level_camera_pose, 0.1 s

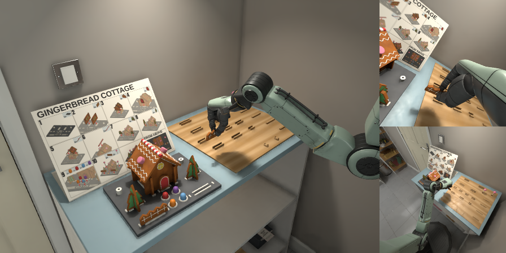R 76 508 850, -10 99 12, -52 -16 84, 0, tips 20 44 149, 23 65 150, 8 54 76, -13 52 67. Camera 631, -2 50 87, 100 4 0
R519627463490599512448484584000t500500500i500500500m500500500r500500500

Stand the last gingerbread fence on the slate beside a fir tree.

R516625451485597517450477584000t501508498i501491497
